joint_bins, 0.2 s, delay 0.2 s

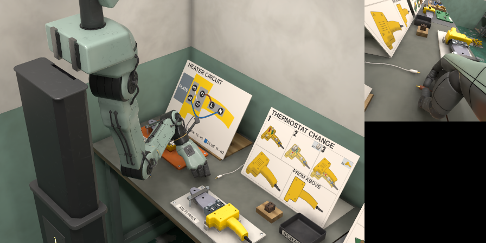R joints -29 11 80 -36 -103 140, 540 91 11, 34 -3 -94, -30 -95 -8, 0, tips 22 44 128, 25 66 131, 8 52 80, -14 50 71. Torso joints 739. Camera -674 -1139 1396, 56 62 -55, 74 -67 -1

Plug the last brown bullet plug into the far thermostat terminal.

121 139 127 115 121 97 1 129 129 128 129 127 128 128 128 128 128 129 127 128
